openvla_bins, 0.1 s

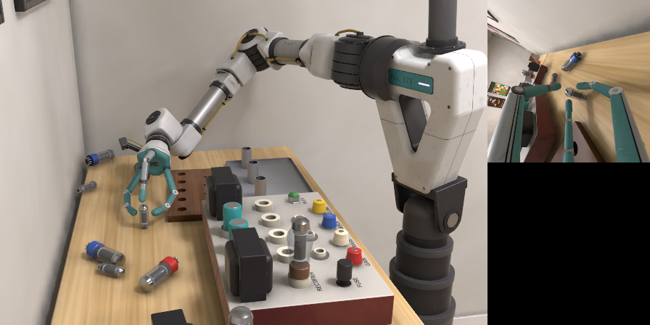R -216 95 1260, -3 64 -77, 1 77 64, 37, tips 0 -25 199, 21 13 199, -22 13 199. Base. Camera 570, -1 -94 -34

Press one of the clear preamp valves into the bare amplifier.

128 129 128 145 128 127 54 128 128 128 128 128 128 128 128 128 128 128 128
